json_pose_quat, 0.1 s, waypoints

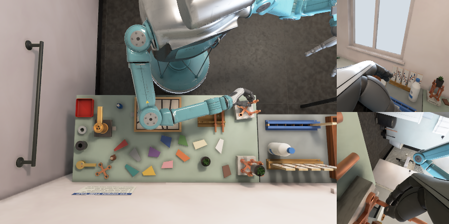R 481 159 72, 62 65 -44, -72 69 1, 4, tips 15 37 125, 21 56 126, 4 57 126. L 440 375 307, 38 -69 -62, -91 -41 -11, 96, tips 15 12 123, 21 -106 124, 4 -106 125. Base. Camera 496 -254 1111, -10 3 -99, 35 94 -1
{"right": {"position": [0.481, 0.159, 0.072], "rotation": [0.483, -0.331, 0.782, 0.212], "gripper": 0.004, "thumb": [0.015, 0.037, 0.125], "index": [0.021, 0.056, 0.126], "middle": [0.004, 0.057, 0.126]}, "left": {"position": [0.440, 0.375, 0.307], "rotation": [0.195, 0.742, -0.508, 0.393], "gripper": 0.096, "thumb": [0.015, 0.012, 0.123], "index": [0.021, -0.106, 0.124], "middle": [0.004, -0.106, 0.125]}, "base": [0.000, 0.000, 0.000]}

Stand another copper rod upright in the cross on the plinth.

{"right": {"position": [0.481, 0.159, 0.071], "rotation": [0.483, -0.333, 0.782, 0.211], "gripper": 0.008, "thumb": [0.015, 0.036, 0.125], "index": [0.021, 0.058, 0.126], "middle": [0.004, 0.059, 0.126]}}
